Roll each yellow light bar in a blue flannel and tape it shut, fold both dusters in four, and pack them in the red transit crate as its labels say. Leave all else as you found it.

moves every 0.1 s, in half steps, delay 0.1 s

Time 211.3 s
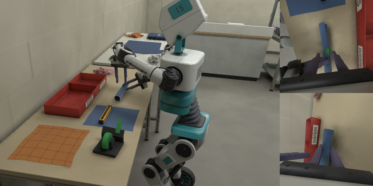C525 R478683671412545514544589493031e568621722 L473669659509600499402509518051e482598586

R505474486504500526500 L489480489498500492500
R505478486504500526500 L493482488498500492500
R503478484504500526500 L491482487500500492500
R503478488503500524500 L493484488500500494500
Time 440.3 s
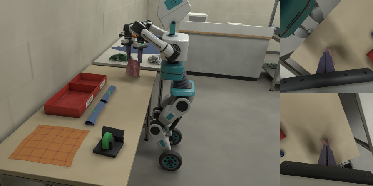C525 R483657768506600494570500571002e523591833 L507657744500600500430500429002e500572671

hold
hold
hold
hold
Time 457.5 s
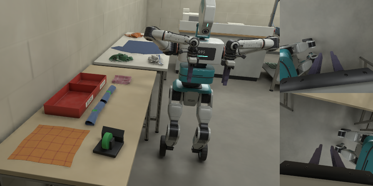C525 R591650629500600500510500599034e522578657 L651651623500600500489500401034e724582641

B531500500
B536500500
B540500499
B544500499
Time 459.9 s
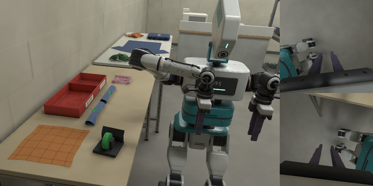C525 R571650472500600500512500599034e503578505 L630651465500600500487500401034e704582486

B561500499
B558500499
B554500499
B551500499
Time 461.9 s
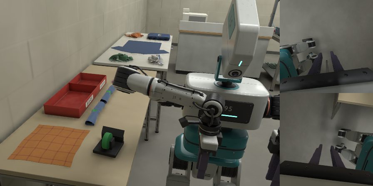C525 R557650411500600500519500598034e490578445 L616651400500600500480500402034e690582412

B507500460
L498500498 B507500454
B508499449
B509499444
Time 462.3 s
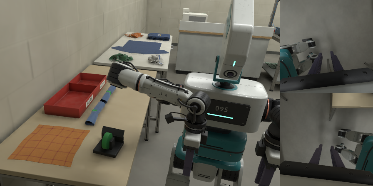C525 R544650415500600500533500595034e483578457 L601650395500600500467500406034e676582397

R498500500 B509500439
B510500434
B511499430
B511499427
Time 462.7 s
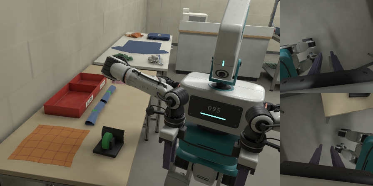C525 R528650423500600500551500586034e476578477 L579650392500600500449500414034e653582378

R498502500500502500500 B511499425
B512499422
B512499420
R500500500 L498500500 B512499418
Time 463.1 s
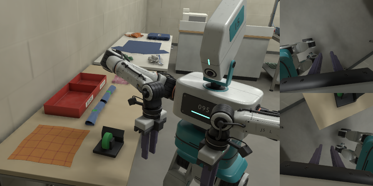C525 R512650434500600500568500573034e473578495 L556650394500600500432500427034e630582367

B513499417
B513499417
B512499418
B512499419
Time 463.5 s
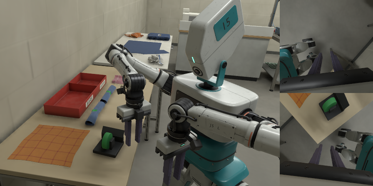C525 R496650455500600500586500550034e477578528 L526651404500600500414500449034e585582356

B512499420
B512499422
B512499424
B511500427
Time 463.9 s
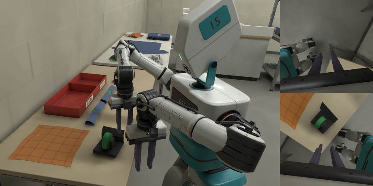C525 R487650476500600500596500528034e486578551 L504650419500600500404500472034e550582358

B510500431
B510499435
B510499439
B509500444
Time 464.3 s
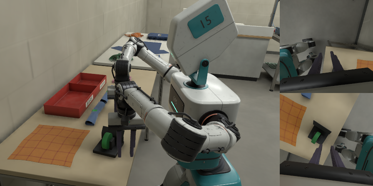C525 R484650494500600500600500508034e498578568 L489650435500600500400500492034e521582367

B507500449
L502500498 B506500454
B506500460
B506500467
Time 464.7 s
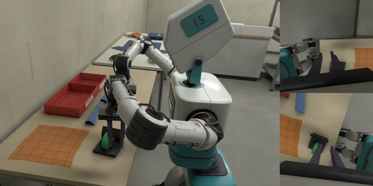C525 R484650508500600500600500493034e509578578 L481650448500600500400500506034e503582376

R500500498 B505499473
R500500498 B503500479
R500500500500498500500 B502500486
R500500498 L502500498 B501500493
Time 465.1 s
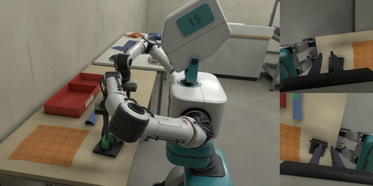C525 R485650514500600500599500487034e514578583 L477650454500600500401500513034e494582381

L500500498
hold
hold
hold
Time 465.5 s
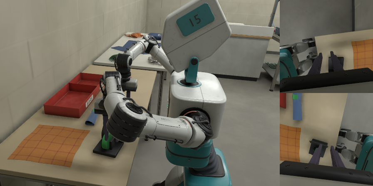C525 R485650514500600500599500487034e514578583 L477650454500600500401500513034e494582381

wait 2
B501500500
B503500500
B504500499
B505500499
B506500499
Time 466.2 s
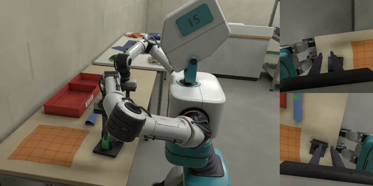C525 R484650514500600500599500487034e513578583 L476650455500600500401500513034e492582381

B506500499
B507500499
B508500499
B509500499
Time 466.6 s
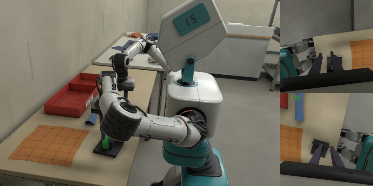C525 R481650515500600500599500487034e510578584 L473650455500600500401500514034e489582382

B509500499
B509500499
B510500499
B510500499
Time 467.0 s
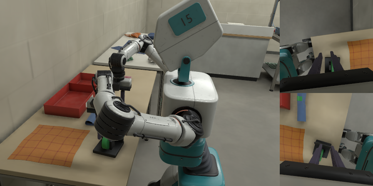C525 R477650516500600500599500486034e506578584 L469650456500600500401500514034e484582383

B511500499
B511500499
B510500499
B510500499
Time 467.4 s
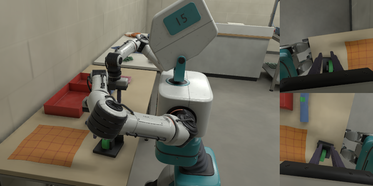C525 R472650517500600500599500486034e502578585 L464650457500600500401500514034e479582384

B510500498
B510500498
B509500499
B508500499
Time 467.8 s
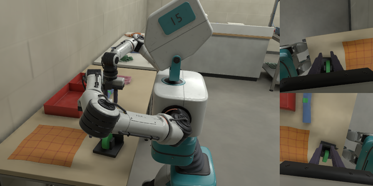C525 R468650518500600500599500486034e498578586 L459650458500600500401500515034e475582385

B507500499
B507500499
B507500500
B506500500
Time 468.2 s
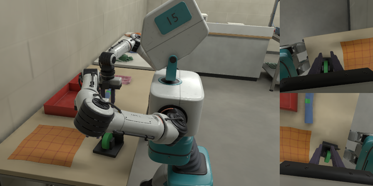C525 R465650518500600500599500485034e495578587 L456650459500600500401500515034e471582385

B504500499
B503500499
hold
B501500500
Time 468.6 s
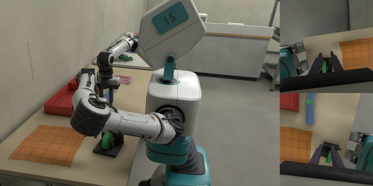C525 R463650519500600500599500485034e494578587 L454650459500600500401500515034e470582386

hold
hold
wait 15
R461506510 L460506506
R421514523 L419514511
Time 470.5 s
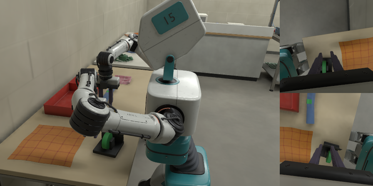C525 R462650519500600500599500485034e493579587 L453650460500600500401500515034e469583387

R408518528e477522487 L403518514
R409516526e477518481 L405516514
R413516523e475520478 L409516514e474510542
R413520525500502502500e472522476 L409520514e475512544
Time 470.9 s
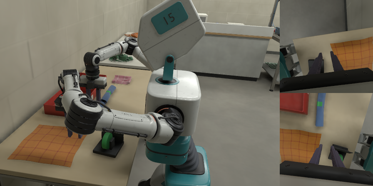C525 R442654525501600500599499485034e487584583 L433654463501600500401501515034e462587395

R415528523e472524474 L415526513e475518544
R421534521 L421534513e477522544
R427542518 L427542513
R431548516 L433548512
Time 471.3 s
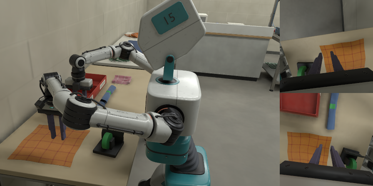C525 R424661530501600500599499484034e481591577 L414661465501600500401501515034e457592406

R435554514 L439554512
R439558514 L441558512
R441558514 L443558514
R439558514 L443558512
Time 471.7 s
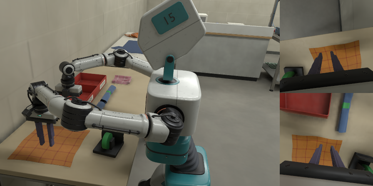C525 R412671533501600500599499484034e476598571 L402671467501600500401501515034e454599413

R441556512 L445556511
R444554509 L447554511
R462536506 L464534508
L488512503
